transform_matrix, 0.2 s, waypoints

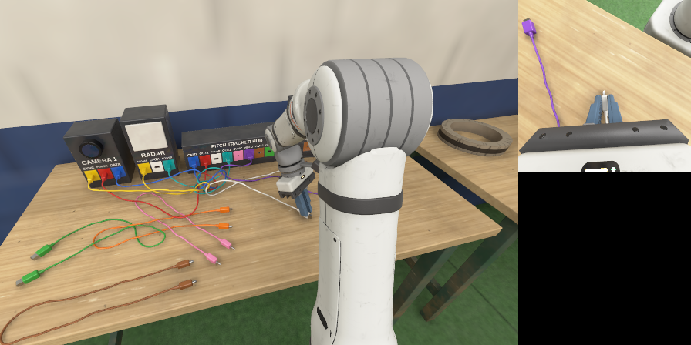R 453 -92 25, -33 -27 -91, -64 77 0, 11. Base. Head -12 38. Camera 8 133 530, 77 -16 -61, -20 -98 0
matrix: -0.695 -0.642 -0.325 0.453 -0.582 0.767 -0.270 -0.092 0.423 0.002 -0.906 0.025; gripper: 0.011
base: 0.000 0.000 0.000
head: -0.202 0.659

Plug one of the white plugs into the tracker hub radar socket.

matrix: -0.690 -0.648 -0.323 0.446 -0.588 0.761 -0.273 -0.098 0.423 0.002 -0.906 0.028; gripper: 0.000
base: 0.000 0.000 -0.001
head: -0.201 0.659
